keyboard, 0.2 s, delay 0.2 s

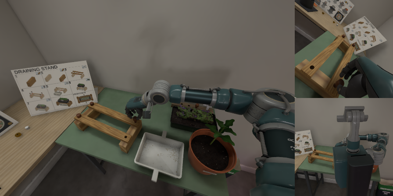R -66 464 357, -7 100 4, -94 -8 34, 20, tips 15 29 124, 22 63 126, 4 66 126, -13 59 122, -27 61 109. Base. Head -3 43. Camera 607, 0 68 73, 100 0 0

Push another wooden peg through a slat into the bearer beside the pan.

> a8 f3 w4 z10 index -1 0 0 ring 0 2 0
